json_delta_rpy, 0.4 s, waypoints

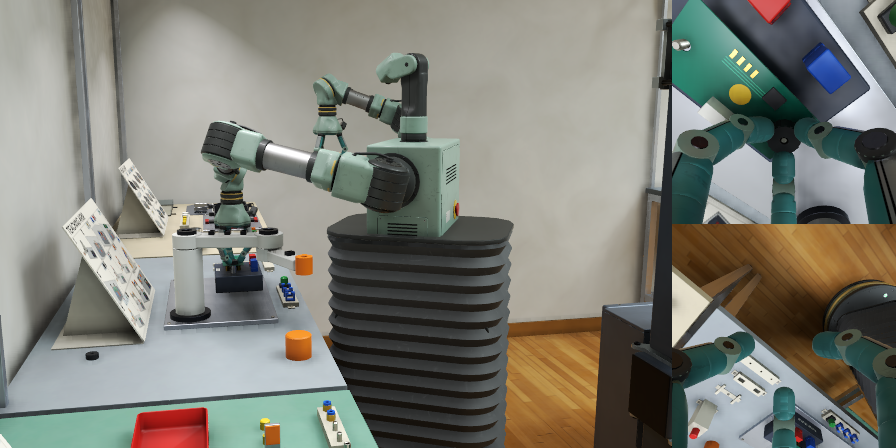R 422 -519 298, 0 1 -100, -69 72 1, 49, tips 0 -33 147, 28 16 146, -28 16 147. L 513 0 86, 0 0 -100, -96 -27 0, 19, tips 0 18 146, 15 -8 146, -15 -9 146. Base. Camera -338 1688 522, 31 -93 -18, -95 -31 -1

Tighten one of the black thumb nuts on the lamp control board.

{"right": {"position": {"x": -0.2, "y": 0.1, "z": 0.1}, "grip": 0.34, "thumb": {"thumb_x": 0.0, "thumb_y": 0.6, "thumb_z": 0.1}, "index": {"index_x": 0.1, "index_y": 0.0, "index_z": -0.1}, "middle": {"middle_x": 0.5, "middle_y": -0.6, "middle_z": -0.1}}, "left": {"position": {"x": -1.0, "y": 0.6, "z": 2.1}, "rotation": {"roll": 0.1, "pitch": 0.1, "yaw": 7.5}, "grip": 0.19, "thumb": {"thumb_x": 0.0, "thumb_y": 5.4, "thumb_z": 0.1}, "index": {"index_x": 4.1, "index_y": -2.3, "index_z": -0.1}, "middle": {"middle_x": -3.8, "middle_y": -2.2, "middle_z": -0.2}}, "base": {"forward": -0.1, "left": 0.0, "turn_left": 0.0}}
